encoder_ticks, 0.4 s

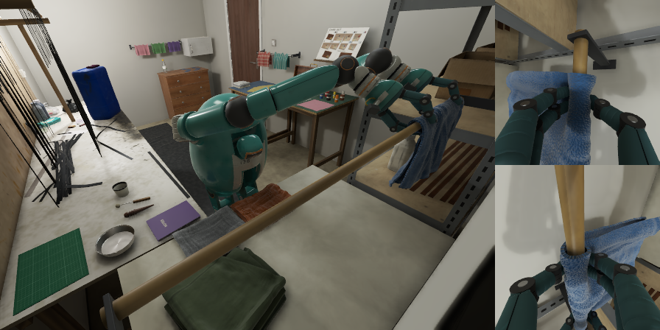R joints 119 21 -67 47 -117 61 53, 701 92 1319, 85 23 -48, -50 3 -87, 18, tips 0 -20 145, 12 14 148, -12 17 148. L joints 113 57 -74 72 -124 73 48, 710 272 1319, 84 26 -48, 50 -4 87, 19, tips 0 20 146, 12 -18 147, -12 -14 148. Torso joints 486. Base. Camera 826 -558 1554, -66 51 -54, 64 77 -5
3406,2282,1282,2577,713,2742,2655,18,0,-20,145,12,14,148,-12,17,148,3331,2700,1202,2865,641,2882,2599,19,0,20,146,12,-18,147,-12,-14,148,486,0,0,2048

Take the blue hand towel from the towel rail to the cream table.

3405,2299,1281,2614,709,2754,2675,3,0,-8,142,12,2,143,-12,6,144,3334,2707,1204,2885,641,2892,2607,4,0,8,141,12,-7,143,-12,-2,144,486,0,0,2048
